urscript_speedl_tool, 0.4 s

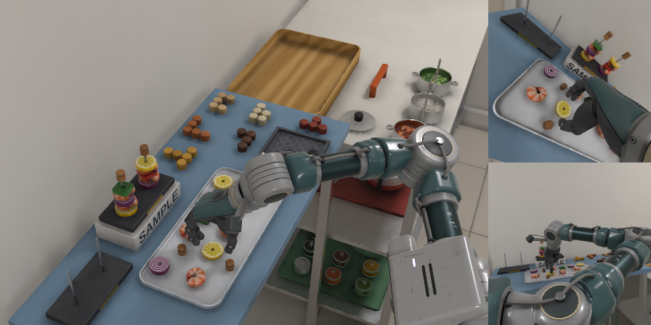R -56 922 841, 0 100 0, -91 0 42, 49, tips 15 14 124, 24 79 125, 6 79 125, -10 40 66, -21 39 59. Base. Camera 957, 0 65 76, 100 0 0

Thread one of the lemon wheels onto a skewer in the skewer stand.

speedl(in_tool([-0.001, 0.000, 0.042, 0.00, 0.00, 0.00]), a=5)
rq_move(123)
set_thumb([0.000, 0.000, 0.000])
set_index([0.000, 0.000, 0.000])
set_middle([0.000, 0.000, 0.000])
set_ring([0.000, 0.000, 0.000])
set_little([0.000, 0.000, 0.000])
set_base([0.000, 0.000, 0.000])
